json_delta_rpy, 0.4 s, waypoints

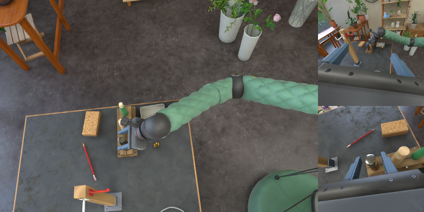R 948 -126 1003, 73 10 -68, 14 -99 0, 51. L 669 253 1287, 47 -85 -23, -86 -38 -34, 110. Camera 692 138 1975, 12 -39 -91, -99 -11 -8

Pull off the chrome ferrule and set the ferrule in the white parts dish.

{"right": {"position": {"x": 0.2, "y": -0.6, "z": -0.8}, "rotation": {"roll": -0.1, "pitch": 0.5, "yaw": 0.0}, "grip": 0.10}, "left": {"position": {"x": 0.0, "y": 0.1, "z": -0.1}, "rotation": {"roll": 0.0, "pitch": -0.1, "yaw": 0.0}}}
